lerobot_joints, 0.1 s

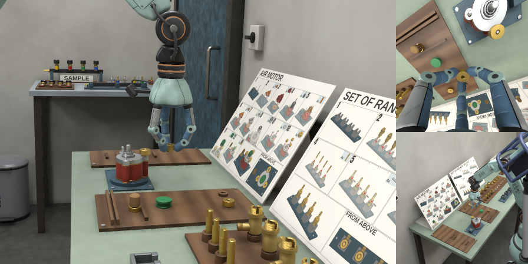R joints 8 19 109 2 44 -42, 440 -66 110, 0 0 -100, 84 55 0, 20, tips 0 -16 146, 17 10 147, -16 9 146. Torso joints 277. Base. Camera 225 -1052 364, 27 94 -22, 96 -26 4
{"j1.pos": 8.3, "j2.pos": 18.6, "j3.pos": 109.5, "j4.pos": 1.5, "j5.pos": 43.9, "j6.pos": -42.4, "grip.pos": 14, "thumb_x.pos": 0.0, "thumb_y.pos": -16.5, "thumb_z.pos": 145.9, "index_x.pos": 16.9, "index_y.pos": 9.9, "index_z.pos": 146.5, "middle_x.pos": -15.9, "middle_y.pos": 8.7, "middle_z.pos": 146.2, "t1.pos": 276.6, "forward.pos": 0.0, "left.pos": 0.0, "turn_left.pos": 0.0}

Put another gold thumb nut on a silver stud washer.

{"j1.pos": 2.3, "j2.pos": 13.9, "j3.pos": 116.4, "j4.pos": -0.1, "j5.pos": 41.8, "j6.pos": -56.1, "grip.pos": 4, "thumb_x.pos": 0.0, "thumb_y.pos": -6.1, "thumb_z.pos": 141.0, "index_x.pos": 0.1, "index_y.pos": 0.6, "index_z.pos": 137.5, "middle_x.pos": 0.6, "middle_y.pos": 0.8, "middle_z.pos": 137.7, "t1.pos": 276.6, "forward.pos": -0.1, "left.pos": 0.1, "turn_left.pos": 0.0}
